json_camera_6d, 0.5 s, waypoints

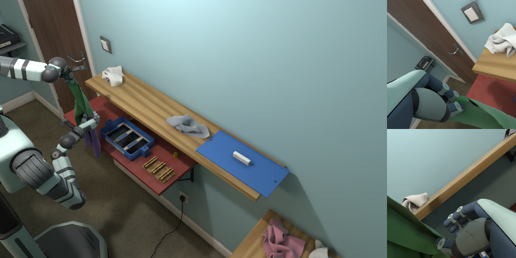R -524 -77 1572, -19 -67 72, 98 -13 14, 20, tips 13 23 104, 17 55 105, 3 55 105, -11 55 102. L -579 -227 1480, 8 61 79, 44 69 -58, 0, tips 12 -32 105, 18 -42 105, 3 -38 105, -11 -39 102. Base. Camera 2116, 1 -73 -69
{"right": {"position": [-0.524, -0.077, 1.572], "rotation": [0.002, -0.732, -0.681, 0.982, -0.127, 0.139], "gripper": 0.020, "thumb": [0.013, 0.023, 0.104], "index": [0.017, 0.055, 0.105], "middle": [0.003, 0.055, 0.105], "ring": [-0.011, 0.055, 0.102]}, "left": {"position": [-0.579, -0.227, 1.480], "rotation": [0.895, -0.392, 0.214, 0.440, 0.687, -0.579], "gripper": 0.000, "thumb": [0.012, -0.032, 0.105], "index": [0.018, -0.042, 0.105], "middle": [0.003, -0.038, 0.105], "ring": [-0.011, -0.039, 0.102]}, "base": [0.000, 0.000, 0.000]}

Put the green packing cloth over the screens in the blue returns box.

{"right": {"position": [-0.529, -0.077, 1.571], "rotation": [0.002, -0.732, -0.681, 0.982, -0.127, 0.139], "gripper": 0.005, "thumb": [0.013, 0.030, 0.104], "index": [0.017, 0.046, 0.105], "middle": [0.003, 0.048, 0.105], "ring": [-0.011, 0.045, 0.102]}, "left": {"position": [-0.579, -0.226, 1.480], "rotation": [0.894, -0.393, 0.215, 0.440, 0.686, -0.579], "gripper": 0.000, "thumb": [0.018, -0.066, 0.086], "index": [0.015, -0.022, 0.095], "middle": [0.005, -0.028, 0.099], "ring": [-0.011, -0.038, 0.102]}, "base": [0.000, 0.000, 0.000]}
